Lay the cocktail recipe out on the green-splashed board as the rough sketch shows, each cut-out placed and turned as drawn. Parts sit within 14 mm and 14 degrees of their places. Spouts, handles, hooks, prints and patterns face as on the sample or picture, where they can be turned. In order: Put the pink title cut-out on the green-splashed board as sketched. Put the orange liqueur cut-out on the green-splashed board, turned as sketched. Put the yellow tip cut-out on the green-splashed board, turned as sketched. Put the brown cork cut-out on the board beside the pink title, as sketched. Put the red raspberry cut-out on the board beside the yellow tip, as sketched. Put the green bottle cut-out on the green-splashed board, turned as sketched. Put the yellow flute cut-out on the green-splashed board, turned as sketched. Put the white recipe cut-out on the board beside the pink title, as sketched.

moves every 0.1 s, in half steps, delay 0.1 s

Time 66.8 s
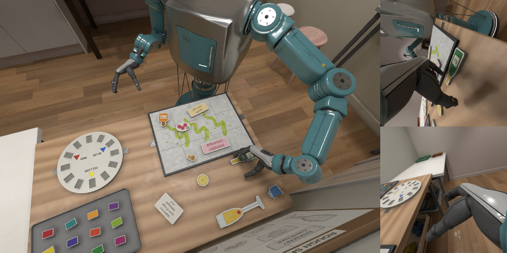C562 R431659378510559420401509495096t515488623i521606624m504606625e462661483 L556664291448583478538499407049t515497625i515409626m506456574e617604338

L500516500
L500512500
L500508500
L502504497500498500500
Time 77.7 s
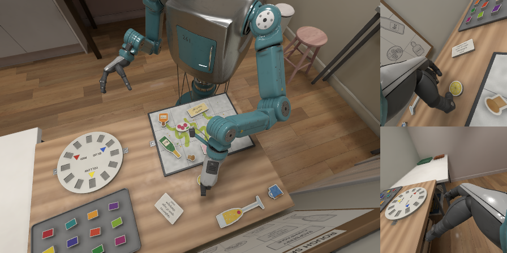C562 R425647369510559420401509495096t515488623i521606624m504606625e453663465 L520657274497600501514499599034t516487610i515420610m506457574e583633335

L558500449500472526500
L558502449499472527500
L556502450498470526500
L556502450496470525500
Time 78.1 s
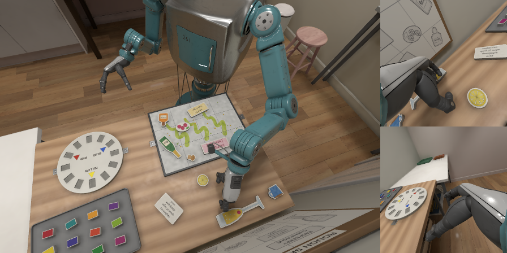C562 R425647369510559420401509495096t515488623i521606624m504606625e453663465 L532657263477597499493499600034t516487610i515420610m506457574e591632337

L555502452495472526500
L554506453493472525500
L552510456493472525500
L543516465493476522500
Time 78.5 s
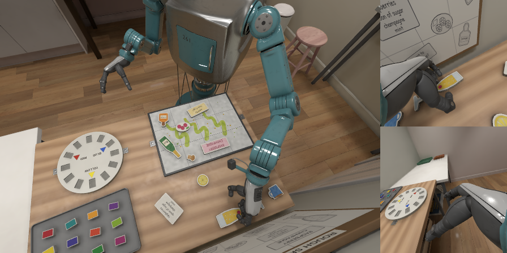C562 R425647369510559420401509495096t515488623i521606624m504606625e453663465 L543658252460591489472499596034t516487610i515420610m506457574e596634340

L531518473493482515500
R501500498 L525514481497488508500
L519512485i499493500
Li498490499
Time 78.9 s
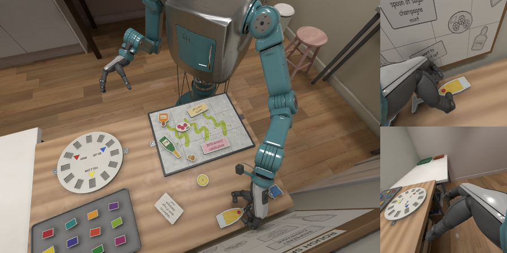C562 R424647369510559420401510495096t515488623i521606624m504606625e453663465 L546659249453586479462502593030t516487610i517428611m506457574e597637343

Li497488499
Li497487498
Li496486498
R502500494 Li496485498
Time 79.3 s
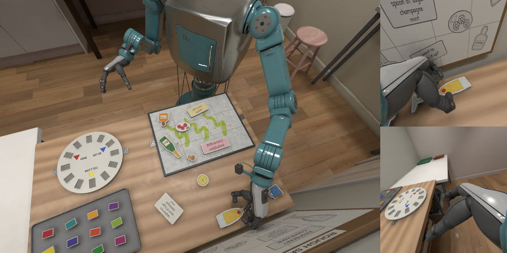C562 R425647369510559420401510495096t515488623i521606624m504606625e453663465 L546660249453586478462503593030t516487610i517426610m506457574e597637343

R505500491 Li495485498
Li495485498
R505500494 Li495485498
Li495485498
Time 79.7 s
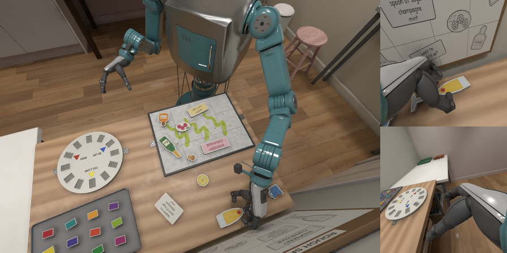C562 R425647369510559420401510495096t515488623i521606624m504606625e453663464 L546660250454586478463503593032t516487610i516423610m506457574e597637344

Li495485497
L522506482i495485497
L520516478510496503500
L519528469512496504500
L517542465515496507500
L503510490502500501500i495485497
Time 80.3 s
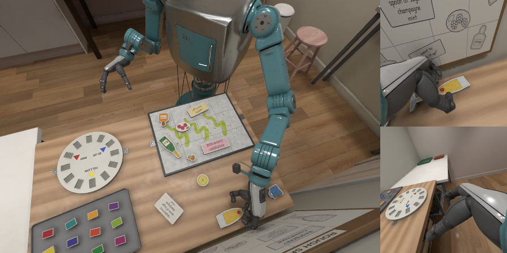C562 R425646369510559420401510495096t515488623i521606624m504606625e453663464 L545660249454586476461505592033t516487610i515420610m506457574e596638344

hold
hold
Li496493498
Li497494498
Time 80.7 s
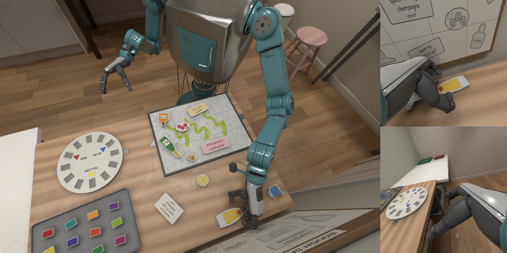C562 R425647368510559420401510495096t515488623i521606624m504606625e453663464 L545662249455585473460508591037t516487610i514414610m506457574e596640345

Li497496498
L511490486i497497499
L511480486i497497499
L511478486507504501500i497497499
